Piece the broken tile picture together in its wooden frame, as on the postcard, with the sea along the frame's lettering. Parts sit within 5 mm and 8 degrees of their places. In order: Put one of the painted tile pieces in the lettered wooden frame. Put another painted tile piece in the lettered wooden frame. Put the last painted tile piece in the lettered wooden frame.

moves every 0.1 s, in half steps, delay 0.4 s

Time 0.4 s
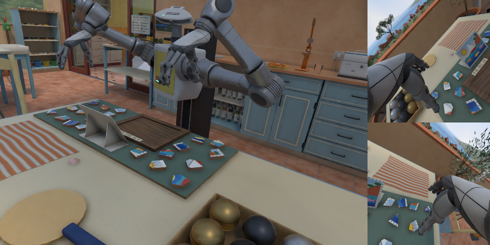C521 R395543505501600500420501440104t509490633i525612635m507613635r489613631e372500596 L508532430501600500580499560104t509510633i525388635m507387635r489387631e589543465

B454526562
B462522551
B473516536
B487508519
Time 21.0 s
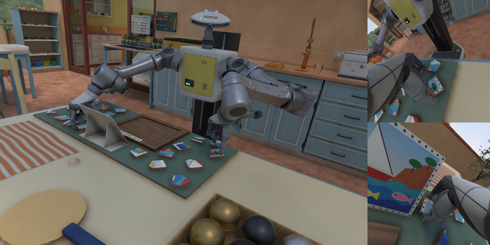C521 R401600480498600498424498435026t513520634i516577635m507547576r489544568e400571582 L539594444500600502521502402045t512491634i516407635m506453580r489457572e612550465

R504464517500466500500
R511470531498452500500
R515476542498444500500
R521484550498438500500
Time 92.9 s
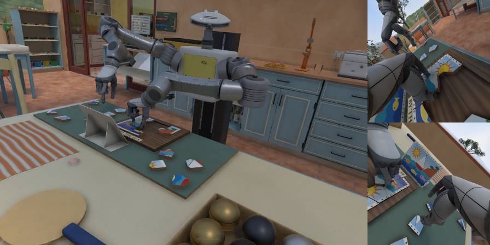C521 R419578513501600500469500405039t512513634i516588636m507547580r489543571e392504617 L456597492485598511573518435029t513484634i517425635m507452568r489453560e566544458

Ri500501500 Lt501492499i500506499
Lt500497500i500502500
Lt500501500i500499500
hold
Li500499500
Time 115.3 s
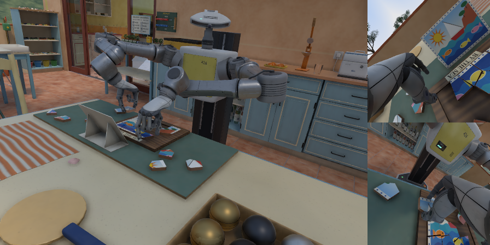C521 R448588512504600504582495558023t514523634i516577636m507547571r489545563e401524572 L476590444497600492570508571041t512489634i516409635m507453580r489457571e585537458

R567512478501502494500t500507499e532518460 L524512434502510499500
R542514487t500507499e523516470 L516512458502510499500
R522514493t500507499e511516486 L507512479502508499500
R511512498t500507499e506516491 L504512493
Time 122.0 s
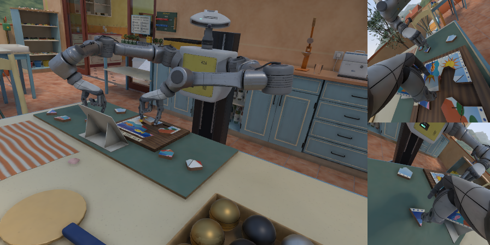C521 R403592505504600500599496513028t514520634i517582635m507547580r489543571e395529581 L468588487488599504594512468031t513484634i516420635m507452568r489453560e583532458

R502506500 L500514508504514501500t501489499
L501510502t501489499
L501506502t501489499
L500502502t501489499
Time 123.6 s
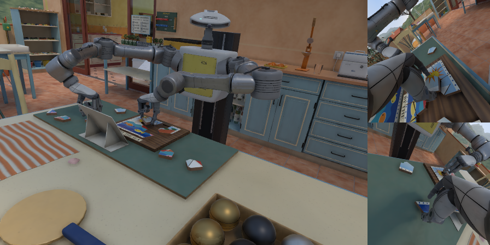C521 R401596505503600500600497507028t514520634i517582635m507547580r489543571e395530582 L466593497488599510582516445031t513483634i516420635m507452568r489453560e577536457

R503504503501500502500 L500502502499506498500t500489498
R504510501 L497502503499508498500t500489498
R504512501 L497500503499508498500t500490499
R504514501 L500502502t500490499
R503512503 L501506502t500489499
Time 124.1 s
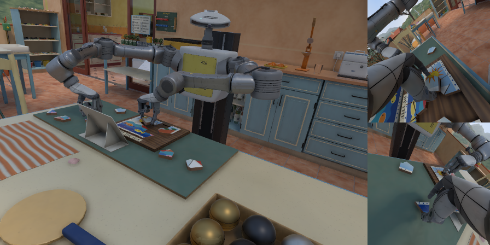C521 R401597505502600500600498507028t514520634i517582635m507547580r489543571e395531582 L466594497489599509581514443031t513483634i516420635m507452568r489453560e576536457

R503510503 L502510500t500489499i501509499
R502506500 L502510500t500489499
L501508502t500489499
R502500500 L500506502t500490499i501510499
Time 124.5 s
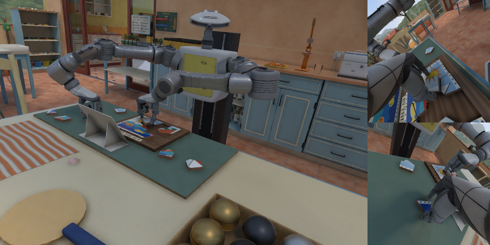C521 R401600505502600501600498507028t514520634i517582635m507547580r489543571e395532581 L466595497490599509579513440031t513484634i516420635m507452568r489453560e574536457

L500504502t500490499
Lt500490498
R501498502 L500500502t500490498
Lt500490498
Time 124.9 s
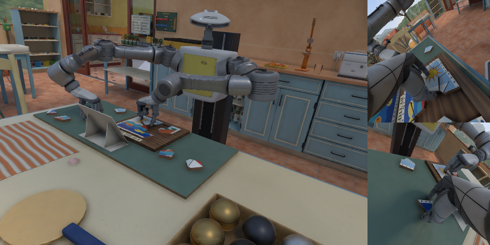C521 R401601505502600500600498507028t514520634i517582635m507547580r489543571e395533581 L465597497490599509579513440031t513483634i517420636m507452568r489453560e574538457

Lt500490499
Lt500490499
Lt500489499
Rt501503500i500497500 Lt500495499i500505499
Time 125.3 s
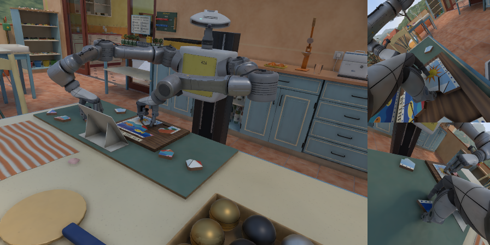C521 R401601505502600500600498507028t514520634i517582635m507547580r489543571e395533581 L465597497490599509579514440031t513483634i517420636m507452568r489453560e574538457

Rt501505500i500496500 Lt500499500i500499500
Lt500501500
Rt501504500i500496500 Li500499500
Rt501504500 Lt500501500i500499500
Ri500497500 Lt500501500i500499500
Rt501504500i500497500 Lt499504500i500494500m500500501
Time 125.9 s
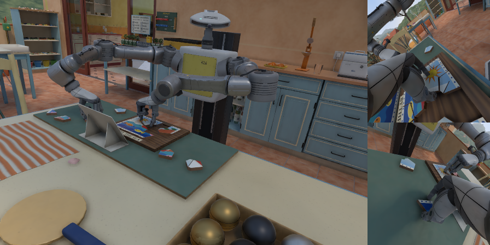C521 R401601505502600500600498507023t514524634i517578635m507547580r489543571e395533581 L465597497490599509579514440033t513485634i517419636m507452568r489453560e574538457

Rt501504500i500497500 Lt499503500i500491500m500501506r500502505
Rt500499500i500496500 Lt500501500i500491500r500501505
Rt500502499i500498499r500500499 Lt500499500i500498500m500500507r500501506
R501492502m500500498r500500498 L502482500t500498500m500500506r500501506
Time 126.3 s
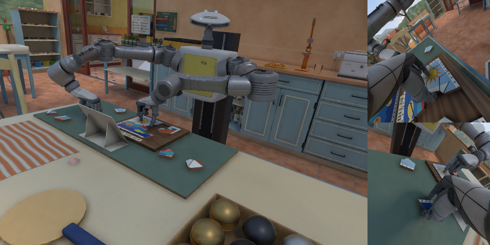C521 R401601505502600500600498507018t515527634i517575635m507547580r489543571e395533581 L465597497490599509579514440036t513487634i517417636m507452568r489453560e574538457

R501478502t501505500i500498500m500500497r500500497 L502450500i500502500m500500505e498468501
R502466500t500504500m500500497e506482493 L502422500r500501503
R502460500m500500498r500501498 L504408499i500501500m500500502
R502466500500502500500i500496499 L506426499r500501501
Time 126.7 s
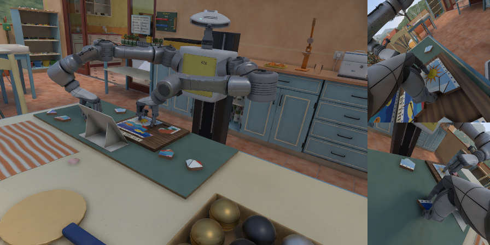C521 R401600505502600501600498507017t515528634i517574635m507547579r489543570e395533581 L465595497490599509579513440039t512487634i517411636m507453578r489456569e574537457

Rt500504499m500500499e500514500 L504462501
R501496502e496534499
R504496501500504500500e496532501 L503484497t500499500i500503500m500500499
R509480498500516500500e494516509 L513450487498500500500t500502500i499500500m499500500
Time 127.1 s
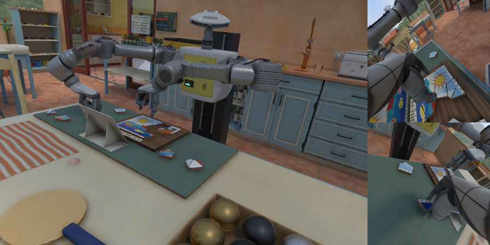C521 R401593505502600500600498506016t515528634i516574635m507547576r489544567e395529582 L466579497490599509579513440038t513486634i517412636m507453580r489457571e575528458

R520468492500530498500 L525418479t500501500i500499500
R532468485500542498500 L535406471499500498500
R542476477499550498500 L539410464m501500500
R550484469499554498500 L540420458499500498500
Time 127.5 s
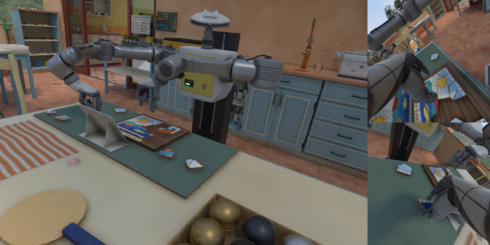C521 R402592505502600501600498502016t515529634i516574635m507547575r489544567e394533584 L467575495490599508579513440037t513486634i516413636m507453580r489457571e576525458

R555490466499556498500e495480523 L542428458499500498500
R557494466497556497500e496478519 L544440459499500496500
R555496467497554497500e498476518 L544454459
R554498469497550497500 L542470458499500498500
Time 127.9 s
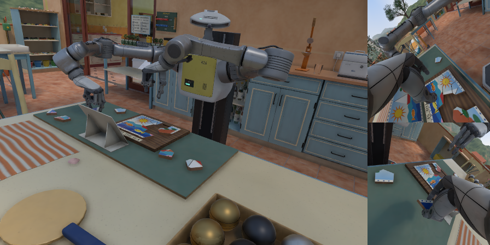C521 R410587500503600500595497469016t515529634i516574635m507547575r489544567e391530590 L474557488491599507579512440039t512487634i517412636m507453580r489457571e584518460

R550498470496546499500 L542484458499500498500e525494506
R548498472496542499500t499503499 L542494458499500498500e525496506
R545498475496540499500t499503499 L542498460499500498500
R540498478496536499500t499503499 L542498460499500498500
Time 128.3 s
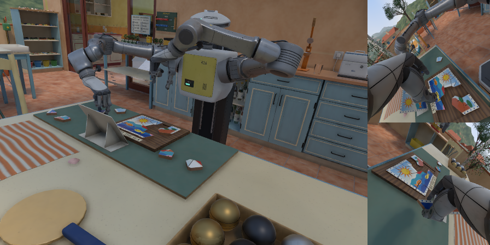C521 R421587493504600499576496435016t515529634i516574635m507547575r489544567e391525593 L483547480492599506580510440039t512487634i517412636m507453580r489457571e591515462

R537500482496532499500t499504500 L542498460499500498500
R533500483496528499500t499504500 L542498462
R528500486498526500500t499504500e510482482 L542498460499500498500
R525498487498522500500t499503499e508492483 L542500460497500497500
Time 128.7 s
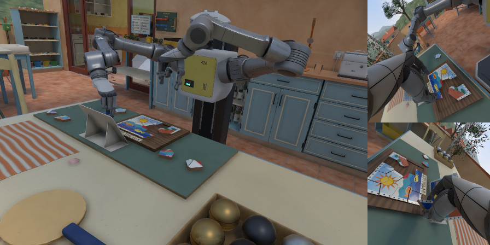C521 R430586487504600496555495416016t515529634i516574635m507547575r489544567e393518592 L492546471493600506580509440039t512487634i517412636m507453580r489457571e598514463

R523498489498520500500t499503499e506500483 L540498460
R523500489498520500500t499503499 L540498462499500498500
R524500487498524500500t499504499 L540498462499500496500
R530500484498528500500t499504499 L542500460
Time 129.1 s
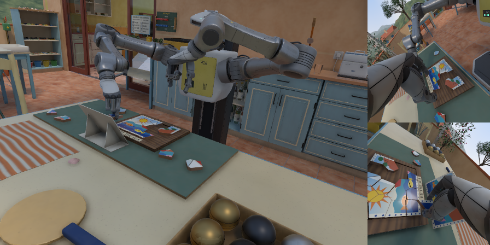C521 R436586483503600495538494408016t515529635i516574635m507547575r489544567e395514589 L501546462494600504580507440039t512487634i517412636m507453580r489457571e604515464

R537498480498534500500t499503499 L542498460
R542498477498538500500t499503499 L542498460497500497500e511498505
R545498473496542501500t499503499 L542498462e507496504
R549498472496546501500t499503500 L540498462e507500504
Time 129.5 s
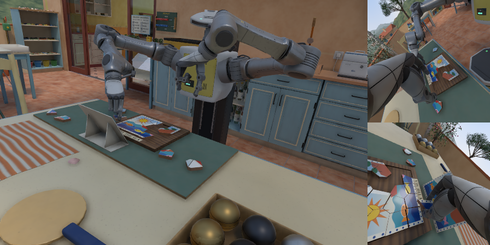C521 R442587480502600493519493402015t515529634i516574635m507547575r489544567e395517586 L510547452496600504580506440039t512487634i517412636m507453580r489457571e608516466

R552498469498550501500t499503500 L540498462499500498500
R557498466498552500500t499504500 L542498460
R560498464498554501500t499504499e567506407 L542500462499500498500
R559500466498556501500t499504499e580500403 L539504464497500497500
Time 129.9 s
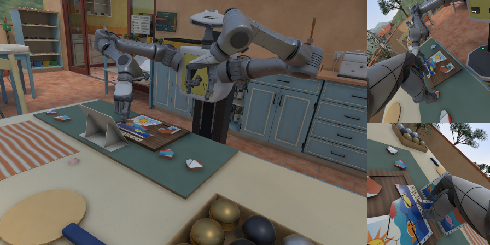C521 R450586474500600491492491401016t515529634i516574635m507547575r489544567e399522576 L518547445497600503580504440039t512487634i517412636m507453580r489457571e611516467

R559500466497556503500t499503499e585500409 L537506465
R557504468499556504500t499503499e592506412 L531510470
R550508470500556502500t499503499e597512418 L523514479499500498500
R542512477500556502500t499504499e596502430 L515516487
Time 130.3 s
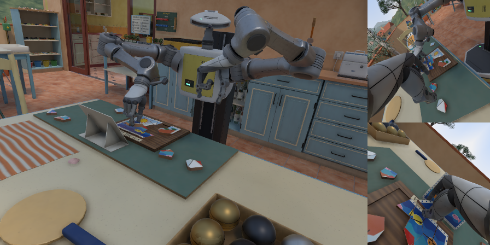C521 R463587466497599490451490413015t515529634i516574635m507547575r489544567e412524558 L527547435498600501580502440039t512487634i517412636m507453580r489457571e613516468

R532514485499550504500t499503499e589500443 L510514494499500498500
R521516490499542504500t499503499 L504514499
R511516496500532502500t499503500 L500510502
R504514499502520500500t499503500 L497508503
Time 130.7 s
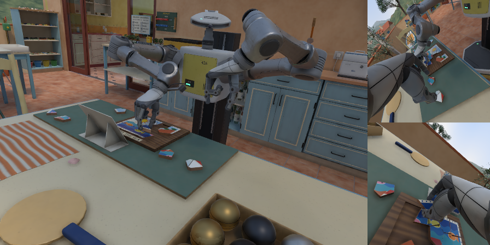C521 R472588460493599492424489435015t515529634i516574635m507547575r489544567e430525542 L532550431499600501580502440039t512487634i517412636m507453580r489457571e614517468

R500512502502510500500t499504500 L499504504
R500508502500504502500t499504499
R499504504t499504499
Rt499503499
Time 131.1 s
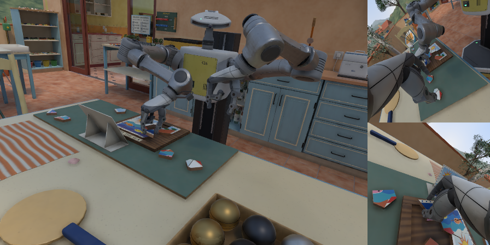C521 R475592458490599494411488455016t515529634i516574635m507547575r489544567e441527536 L532553430500600501580501440039t512487634i517412636m507453580r489457571e614518468

Rt499503499
R500498502t499503499
Rt499503499
Rt499503499
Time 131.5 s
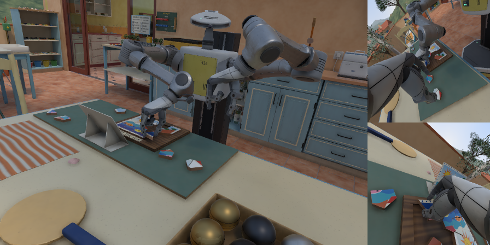C521 R475593458489599494411487457015t515529634i516574635m507547575r489544567e441528535 L533554430499600501580501440039t512487634i517412636m507453580r489457571e615518468

Rt499503500
R499498504t499503500 L497498503
Rt499504500
R497498503t499504499
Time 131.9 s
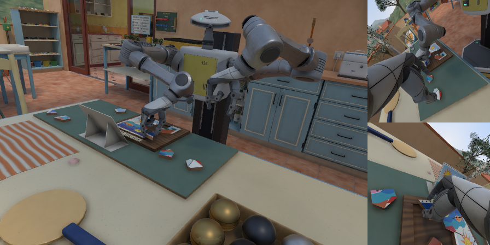C521 R475593458489599494411487457016t515529634i516574635m507547575r489544567e442528535 L533554430499600501580501440039t512487634i517412636m507453580r489457571e615518468

Rt499504499
Rt499503499
Rt499503499
R501500504499498496500t499503499
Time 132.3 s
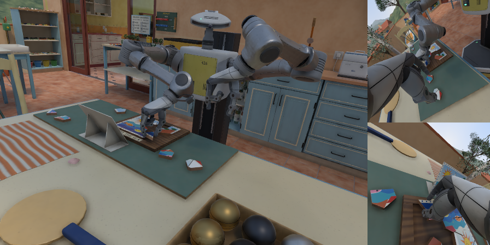C521 R475593458489599494411487457015t515529634i516574635m507547575r489544567e441528535 L532554430500600501580501440039t512487634i517412636m507453580r489457571e614518468

R503502505498498491500t499503499
R503502507498498491500t499503499
R503500505499498494500t499503500
R503504505t499503500
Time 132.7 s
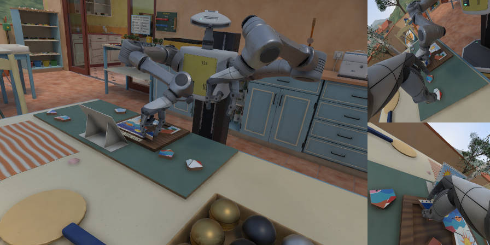C521 R475594459490599494411488456015t515529634i516574635m507547575r489544567e441528536 L532554430499600501580501440039t512487634i517412636m507453580r489457571e614518468

R501508502500500498500t499504500
R500512502t499504499
R500512502t499504499
R497510503t499503499i501496500
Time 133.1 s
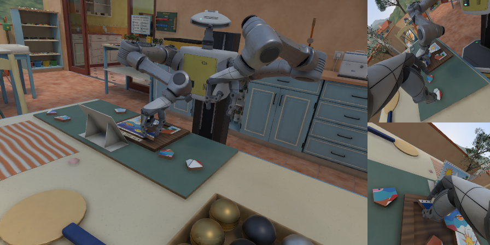C521 R476594459494600493411492455016t515529634i516574635m507547575r489544567e439529537 L532554430499600501580501440039t512487634i517412636m507453580r489457571e614518468

R497506503t499503499
R495502503t499503499
R495500503t499504499
Rt499504499i500497499
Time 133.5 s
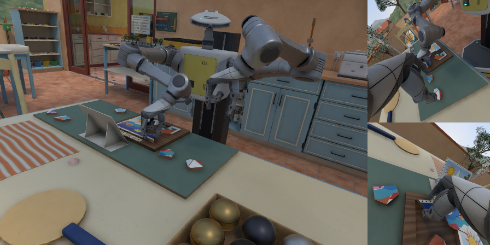C521 R475597459495600493411492455015t515529634i517574636m507547575r489544567e439531536 L532554430499600501580501440039t512487634i517412636m507453580r489457571e614518468

Rt499504499
Rt499504499
Rt499504499
Rt499503499 Lt500502500i500498500
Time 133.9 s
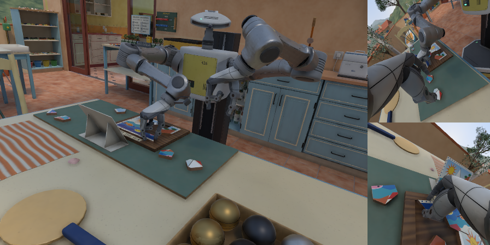C521 R475598459495600493411492455015t515529634i517573636m507547575r489544567e438531537 L532554430499600501580501440039t512487634i517412636m507453580r489457571e614518468

Rt500501500i500499500 L499496504i500497500
Rt500499500i500501500
Lt500501500
Ri500501500
R500496502t500499500i500502500
Rt500497500i500503500
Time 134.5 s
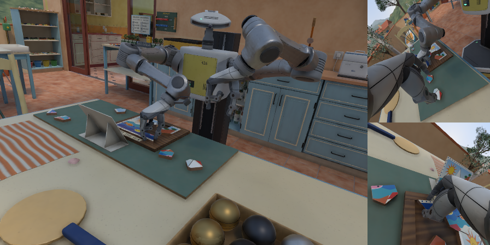C521 R475598459495600493411492455016t515528634i517573635m507547575r489544567e438531537 L532554430499600501580501440041t512489634i517409636m507453580r489457571e614518468

Rt499495500i500505500m500500501r500500501
Rm500500503r500499502
Ri499502500m500500504r500499503
hold
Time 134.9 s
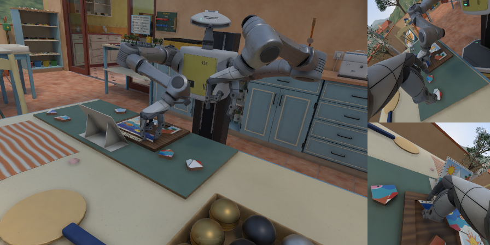C521 R475598459495600493411492455018t515527634i517575635m507547575r489544567e438531537 L532553430499600501580501440042t512489634i517409636m507453580r489457571e614518468

Rr500500502
R499496504 L501496504
R499484504m499500501 L501498504498498500500
R500470502e502482500 L500500502498496500500
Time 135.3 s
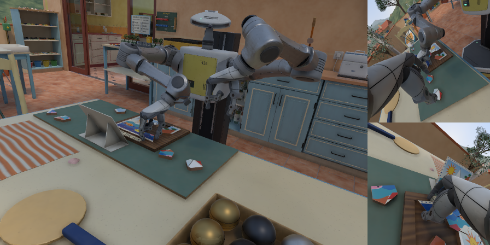C521 R475598459495600493411492455024t514523634i516579635m507547579r489543570e438531537 L532553430499600501580501440042t512489634i517409636m507453580r489457571e614518468

R495460505e499470504 L500504502500490500500
R488454507t500499500i500501500e492470508 L499508504500486500500
R472454516 L496510507500482500500
R451454524500502500500 L491512514500482500500
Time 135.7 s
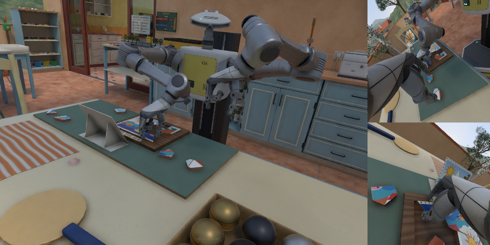C521 R475594459495600493411492455024t514522634i516579635m506547580r489544571e438529537 L532554430500600500581500442042t512489634i517409636m507453580r489457571e615518468

R426460536 L475514529500482500500
R410466545502502499500 L459518546500482500500
R398476550502502499500e426482561 L438520566500480502500e502498500
R396484552502504499500e429486566 L424522581500480502500e495496497
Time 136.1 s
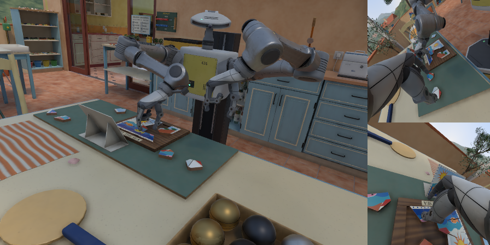C521 R469586462495600493411492456026t514522634i516580635m506547580r489544571e433523541 L532556431500600500587500451042t512489634i517409636m507453580r489457571e618518470

R396490552e433492569 L415524593500482502500e482500490
R396496550502502499500e437500570 L412526597500482502500e471502485
R394500549502502499500e440500572 L410528596500482502500e461506481
R394500551e446502574 L410528596500482502500e450508476
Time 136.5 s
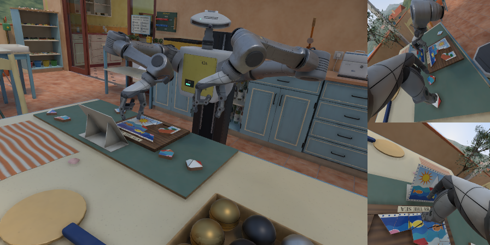C521 R449581471495600494410493457026t514522634i516580635m506547580r489544571e417519553 L520561443500600500593500463042t512489634i517409636m507453580r489457571e619518470

R394498551502502500500e450502575 L410530596500482502500e438506475
R396498552502504500500e456502576 L410530598499480504500e428512473
R396498552e460502577 L410530598499480504500
R396500552e464502578 L410532596501482502500
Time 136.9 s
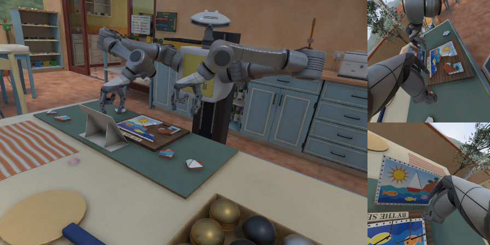C521 R427580481496600495409495458026t514522634i516580635m506547580r489544571e404519569 L501567462500600500597500476042t512489634i517409636m507453580r489457571e612518466

R396500550500502498500 L410532596500482502500
R396498550 L410534596500482502500
R396498552502504500500 L410532596499482504500
R396498550e484500562 L410532596500480502500
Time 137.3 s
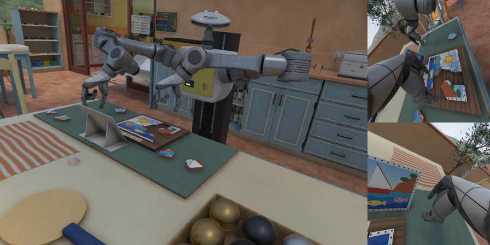C521 R405581491496600496409495460026t514522634i516580635m506547580r489544571e395519586 L483573481500600501599500489042t512489634i517409636m507453580r489457571e595521461

R396502550500502500500e487502557 L410532596500480502500
R396506550500502500500e489504557 L409530594498482501500
R398514550500502500500 L411530594497482503500
R402520549500502500500 L411528594497480503500
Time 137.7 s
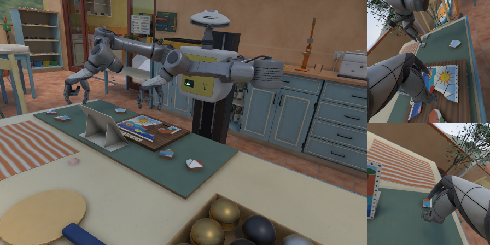C521 R383581501497600497408496461026t514522634i516580635m506547580r489544571e390519600 L464580500499600501600501503042t512489634i517409636m507453580r489457571e569529458

R414526544502504500500 L413526593500480502500
R428528535e496514509 L415524591500480502500e374522567
R449530525500502500500e496516507 L426522581500482502500
R470530516500502500500 L437520568497482503500
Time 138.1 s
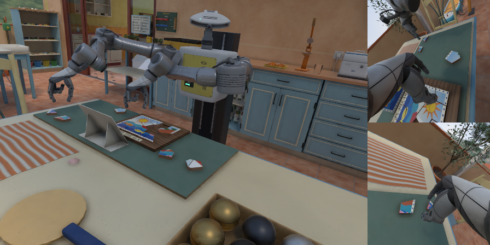C521 R359585512498600498407497463026t514522634i516580635m506547580r489544571e388521612 L443587522499600500598501518042t512489634i517409636m507453580r489457571e539537465

R486530509 L456518549497482503500
R498526501 L472516531500484502500
R502518500 L486514515500488502500
R504510499 L497512505
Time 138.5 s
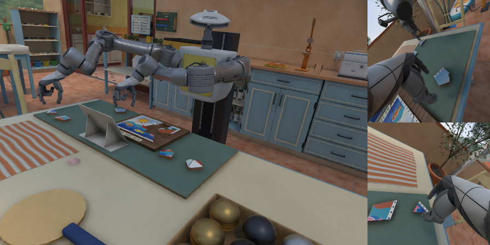C521 R349591517499600499407498464026t514522634i516580635m506547580r489544571e387524615 L429592536499600500596501529042t512489634i517409636m507453580r489457571e516540478

R502504500 L501508502
L502504500500498500500
hold
R504498501
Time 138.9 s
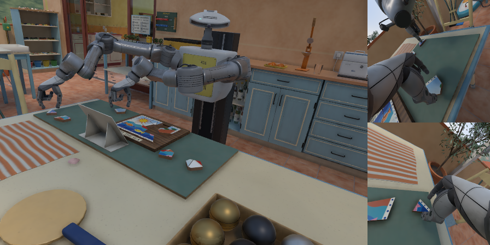C521 R349596517498600499407498464026t514522634i516580635m506547580r489544571e387526615 L425595540498600499593502537042t512489634i517409636m507453580r489457571e510543484

hold
hold
hold
hold
